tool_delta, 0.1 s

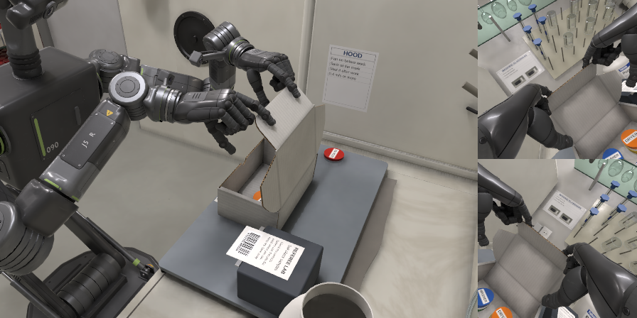R 15 401 619, 67 73 -11, 72 -68 -11, 57, tips 15 -1 124, 15 99 124, 6 43 74, -10 40 66, -21 39 60. L 87 401 749, 45 73 -51, -48 68 55, 56, tips 15 1 124, 15 -99 124, 6 -43 74, -10 -40 66, -21 -39 59. Base. Camera 1542, 0 59 81, 100 1 0

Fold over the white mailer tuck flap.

R503475519502500500496t500500500i500492502m500500500r500501499l500500500 L502524519498500500496t500500500i501509502m500500501l500499499 B500500500
